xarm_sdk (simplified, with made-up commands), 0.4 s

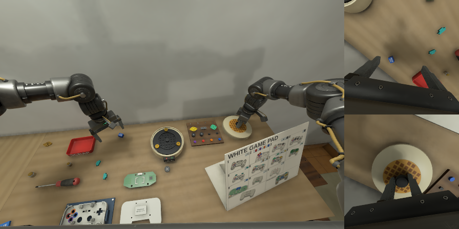R 635 -423 54, 0 -1 -100, -77 63 -1, 33. L 531 308 131, 0 0 -100, -64 77 0, 110. Base. Camera 164 -1 701, 65 -1 -76, -1 -100 0
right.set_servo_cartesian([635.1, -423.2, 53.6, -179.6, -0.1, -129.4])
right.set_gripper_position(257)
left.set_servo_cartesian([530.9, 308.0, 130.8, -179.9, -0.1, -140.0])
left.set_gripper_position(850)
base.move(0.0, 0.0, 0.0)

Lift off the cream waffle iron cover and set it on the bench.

right.set_servo_cartesian([633.6, -429.4, 56.1, -178.9, 0.3, -130.4])
right.set_gripper_position(388)
left.set_servo_cartesian([525.1, 308.6, 132.8, -179.7, 0.1, -140.0])
base.move(0.2, 0.0, 0.0)
